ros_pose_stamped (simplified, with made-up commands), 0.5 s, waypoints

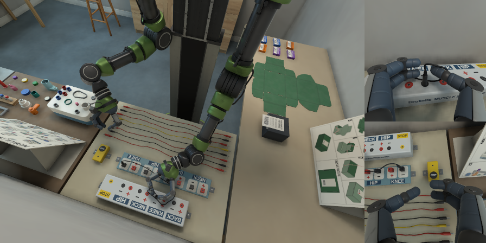R 405 -260 143, 58 1 -81, 1 -100 -1, 17, tips 0 -18 129, 12 16 131, -12 17 131. L 595 38 83, 99 -15 -7, -15 -99 -4, 17, tips 0 18 129, 12 -17 131, -12 -17 131. Base. Camera 664 124 810, -52 -10 -85, -28 96 6
right_pose: {position: {x: 0.4055, y: -0.2604, z: 0.1428}, orientation: {x: -0.953, y: -0.003, z: -0.304, w: 0.006}}
right_gripper: {position: 0.0172}
right_thumb: {thumb_x: 0.0000, thumb_y: -0.0177, thumb_z: 0.1293}
right_index: {index_x: 0.0115, index_y: 0.0164, index_z: 0.1307}
right_middle: {middle_x: -0.0115, middle_y: 0.0167, middle_z: 0.1309}
left_pose: {position: {x: 0.5952, y: 0.0379, z: 0.0828}, orientation: {x: 0.730, y: -0.070, z: 0.679, w: 0.038}}
left_gripper: {position: 0.0175}
left_thumb: {thumb_x: 0.0000, thumb_y: 0.0181, thumb_z: 0.1295}
left_index: {index_x: 0.0115, index_y: -0.0166, index_z: 0.1308}
left_middle: {middle_x: -0.0115, middle_y: -0.0165, middle_z: 0.1307}
base: {forward: 0.0000, left: 0.0000, turn_left: 0.000}

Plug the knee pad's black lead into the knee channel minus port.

right_pose: {position: {x: 0.4054, y: -0.2602, z: 0.1822}, orientation: {x: -0.953, y: -0.003, z: -0.304, w: 0.006}}
right_gripper: {position: 0.0176}
right_thumb: {thumb_x: 0.0000, thumb_y: -0.0182, thumb_z: 0.1290}
right_index: {index_x: 0.0115, index_y: 0.0163, index_z: 0.1307}
right_middle: {middle_x: -0.0115, middle_y: 0.0157, middle_z: 0.1304}
left_pose: {position: {x: 0.5949, y: 0.0379, z: 0.1225}, orientation: {x: 0.730, y: -0.069, z: 0.679, w: 0.038}}
left_gripper: {position: 0.0179}
left_thumb: {thumb_x: 0.0000, thumb_y: 0.0178, thumb_z: 0.1294}
left_index: {index_x: 0.0115, index_y: -0.0170, index_z: 0.1306}
left_middle: {middle_x: -0.0115, middle_y: -0.0169, middle_z: 0.1309}
base: {forward: -0.0002, left: 0.0002, turn_left: 0.001}
